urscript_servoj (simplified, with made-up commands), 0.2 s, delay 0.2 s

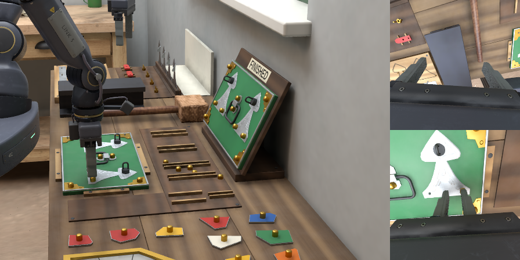R joints -21 40 -4 119 -35 31 30, 376 -100 30, 1 -1 -100, 33 -95 1, 23. L joints 17 2 -15 100 -18 68 -27, 330 450 227, 0 0 -100, 0 -100 0, 110. Torso joints 504. Base. Camera 775 -1411 590, -12 94 -32, 99 13 1
right: servoj([-0.3588, 0.6992, -0.0700, 2.0800, -0.6041, 0.5470, 0.5172])
right: rq_move(202)
left: servoj([0.2894, 0.0316, -0.2670, 1.7498, -0.3105, 1.1900, -0.4640])
left: rq_move(0)
set_torso([0.504])
set_base([0.000, 0.000, 0.0000])

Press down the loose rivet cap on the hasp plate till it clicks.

right: servoj([-0.3433, 0.6888, -0.0571, 2.0801, -0.5925, 0.5548, 0.4991])
right: rq_move(203)
left: servoj([0.2889, 0.0290, -0.2666, 1.7489, -0.3107, 1.1928, -0.4643])
